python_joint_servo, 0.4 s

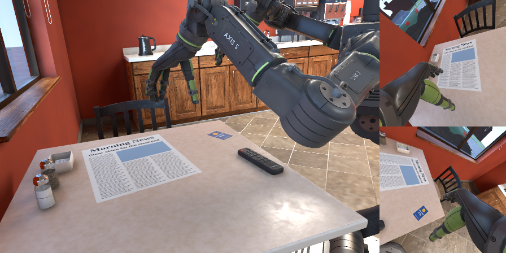R joints 111 9 -79 102 -104 101 -90, 422 56 280, 0 0 -100, 100 0 0, 96, tips 15 -12 123, 21 106 124, 4 106 125, -13 107 122, -28 104 102. L joints 49 73 -13 106 77 -93 15, 447 419 240, 0 -1 -100, -100 10 0, 92, tips 15 5 125, 21 -101 126, 4 -103 126, -12 -102 122, -28 -101 104. Torso joints 299. Camera 108 993 393, 45 -83 -33, -89 -45 -6
right.servo_j([1.938, 0.159, -1.380, 1.783, -1.813, 1.766, -1.567])
right.gripper.move(0.096)
right.move_thumb(0.015, -0.012, 0.123)
right.move_index(0.021, 0.106, 0.124)
right.move_middle(0.004, 0.106, 0.125)
right.move_ring(-0.013, 0.107, 0.122)
right.move_little(-0.028, 0.104, 0.102)
left.servo_j([0.847, 1.266, -0.226, 1.850, 1.339, -1.622, 0.262])
left.gripper.move(0.092)
left.move_thumb(0.015, 0.005, 0.125)
left.move_index(0.021, -0.101, 0.126)
left.move_middle(0.004, -0.103, 0.126)
left.move_ring(-0.012, -0.102, 0.122)
left.move_little(-0.028, -0.101, 0.104)
torso.move(0.299)

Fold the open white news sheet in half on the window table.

left.servo_j([0.980, 1.017, -0.385, 1.579, 1.226, -1.561, -0.031])
left.gripper.move(0.083)
left.move_thumb(0.015, 0.002, 0.125)
left.move_index(0.021, -0.093, 0.125)
left.move_middle(0.004, -0.096, 0.125)
left.move_ring(-0.012, -0.095, 0.122)
left.move_little(-0.028, -0.099, 0.106)
